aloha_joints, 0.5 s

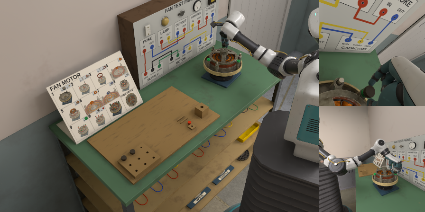R joints 33 45 80 12 -89 48, 495 -612 156, 1 0 -100, 48 -88 1, 12, tips 5 29 122, 16 67 125, 6 45 62, -10 43 56, -22 42 51. Torso joints 345. Base. Camera 94 905 1098, 36 -65 -67, -89 -44 -4
[0.572, 0.778, 1.396, 0.207, -1.547, 0.838, 0.12, 0.005, 0.029, 0.122, 0.016, 0.067, 0.125, 0.006, 0.045, 0.062, -0.010, 0.043, 0.056, -0.022, 0.042, 0.051, 0.345, 0.000, 0.000, 0.000]

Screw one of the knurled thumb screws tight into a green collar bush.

[0.431, 0.968, 1.467, 0.629, -1.316, 0.479, 0.15, 0.015, 0.026, 0.124, 0.016, 0.068, 0.126, 0.007, 0.043, 0.071, -0.010, 0.040, 0.064, -0.021, 0.039, 0.058, 0.345, 0.000, 0.000, 0.000]
